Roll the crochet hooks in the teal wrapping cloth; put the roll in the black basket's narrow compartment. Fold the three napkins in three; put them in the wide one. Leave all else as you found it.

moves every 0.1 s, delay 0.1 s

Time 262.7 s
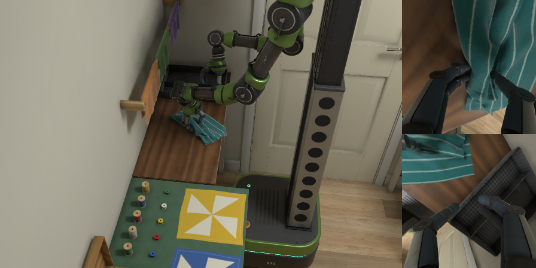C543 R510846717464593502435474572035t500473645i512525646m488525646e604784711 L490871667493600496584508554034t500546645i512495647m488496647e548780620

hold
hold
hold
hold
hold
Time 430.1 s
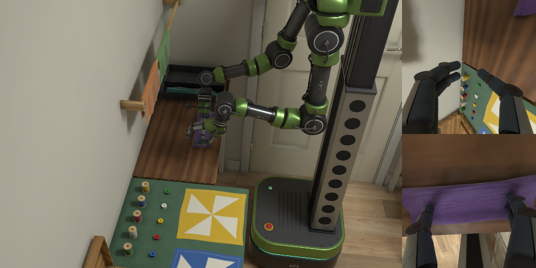C543 R505873669500600500511500599126t500425646i512574646m488574646e589796703 L493837609424564511564577491030t500524645i512477646m488477647e609801600

R501501501500495500500
R501501501500491500500
R501501502500486500500
R501501502500483500500t500501500
R501501503500480500500i500500501
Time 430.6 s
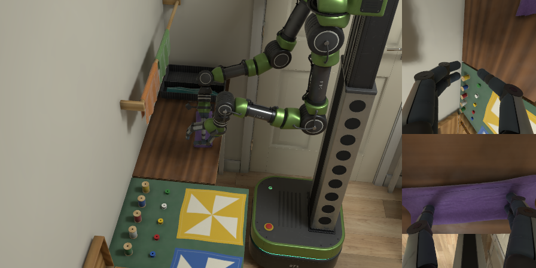C543 R505873669500600500500500600126t500425646i512574646m488574646e587795703 L493837609424564511564577491030t500524645i512477646m488477647e609801600

R501501503500478500500m500499501
R500501503500477500500
R501501503500477500500
R500501503500477500500
R501501503500477500500i500498500
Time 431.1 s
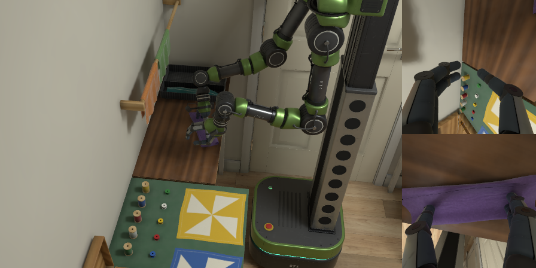C543 R505873670499600500470500596126t500425646i512575647m488574647e581793702 L493837609424564510564577491030t500524645i512477646m488477647e609801600

R501501503500477500500
R501501503500477499500
R501501503500477499500
R501501502500477499500
R501500502500477500500
